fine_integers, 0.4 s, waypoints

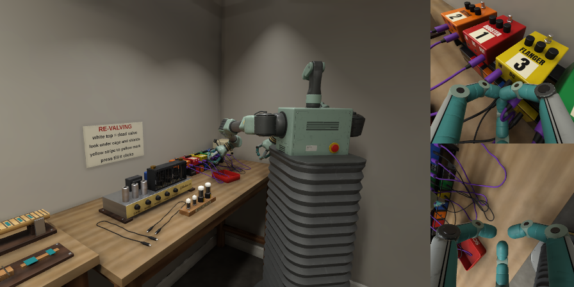R 483 87 121, 42 38 -82, -60 -56 -57, 20, tips 0 -18 133, 15 9 132, -15 9 133. L 605 432 84, -4 85 -53, 82 33 47, 1, tips 0 4 130, 6 -7 134, -11 -6 134. Base. Camera -986 567 482, 98 -11 -17, -12 -99 1
48313,8684,12101,-23502,10333,-3252,1963,0,-1780,13298,1538,888,13227,-1538,914,13290,60461,43189,8367,-10792,-21358,-11627,87,0,388,12954,555,-679,13437,-1102,-623,13430,0,0,0

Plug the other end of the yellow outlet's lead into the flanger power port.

48452,8767,12139,-23436,10382,-3284,2038,0,-1795,13303,1588,966,13290,-1562,924,13305,60996,44334,8567,-10645,-21321,-11718,1132,0,-487,12115,-1963,1142,10934,1318,730,11182,10,-4,-4
